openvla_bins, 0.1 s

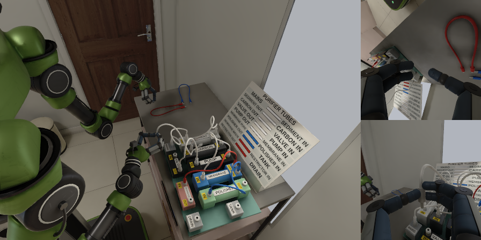R -93 56 854, 63 -66 42, 76 41 -50, 3, tips 0 -9 124, 12 11 131, -12 12 131. L -158 -105 1208, 41 88 24, 33 -39 86, 26, tips 0 22 129, 12 -21 131, -12 -21 131. Base. Camera 1757, 1 -72 -70

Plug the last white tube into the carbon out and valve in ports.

128 127 128 128 128 128 0 128 128 128 128 128 128 128 128 128 128 127 128 128 128 128 53 128 128 128 128 128 128 128 128 128 128 128 128
